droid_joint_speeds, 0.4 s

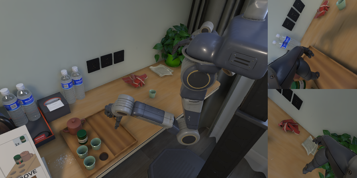R joints 82 43 -66 129 44 -97 17, 394 -294 983, 0 0 -100, 100 0 0, 96, tips 15 -12 123, 21 106 124, 4 106 125, -13 107 122, -28 104 102. L joints 28 -3 14 115 33 -90 -68, 363 332 835, 9 15 -98, -87 49 0, 62, tips 15 -8 124, 24 -85 125, 6 -85 125, -10 -40 66, -21 -39 60. Torso joints 586. Base. Camera -76 690 1472, 53 -59 -61, -72 -69 4

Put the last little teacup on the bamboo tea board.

[0.00, 0.00, 0.00, 0.00, 0.00, 0.00, 0.00, 0.00, 0.000, 0.000, 0.000, 0.000, 0.000, 0.000, 0.000, 0.000, 0.000, 0.000, 0.000, 0.000, 0.000, 0.000, 0.000, -0.34, 0.06, -0.35, -0.04, 0.02, -0.15, 0.35, 0.35, 0.000, 0.000, 0.000, 0.000, 0.000, 0.000, 0.000, 0.000, 0.000, 0.000, 0.000, 0.000, 0.000, 0.000, 0.000, 0.000, 0.000, 0.000, 0.000]
